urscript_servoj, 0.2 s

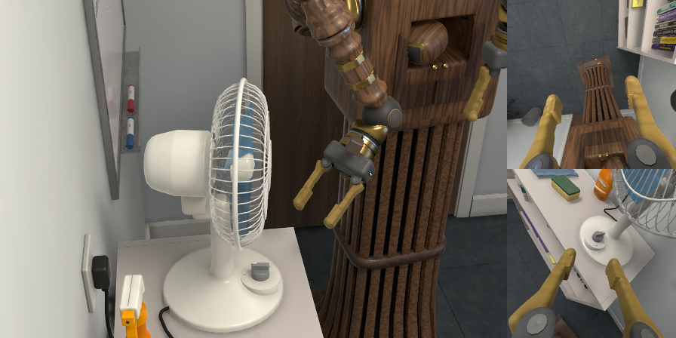R joints 130 23 19 130 -118 -79 151, 431 -365 1080, 41 -71 -58, -80 -58 14, 50. L joints 143 -5 49 85 -27 -68 55, 430 -33 1230, 0 0 -100, 0 -100 0, 100. Torso joints 522. Camera 1419 -741 1871, -80 21 -56, 26 96 -1
servoj([2.2752, 0.4039, 0.3312, 2.2645, -2.0620, -1.3751, 2.6422]) # right
rq_move(127) # right
servoj([2.4960, -0.0790, 0.8516, 1.4870, -0.4755, -1.1787, 0.9564]) # left
rq_move(0) # left
set_torso([0.522])

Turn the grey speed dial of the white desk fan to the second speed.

servoj([2.1908, 0.4908, 0.1826, 2.2492, -2.3969, -1.3830, 2.8019]) # right
servoj([2.4959, -0.0793, 0.8516, 1.4883, -0.4755, -1.1778, 0.9571]) # left
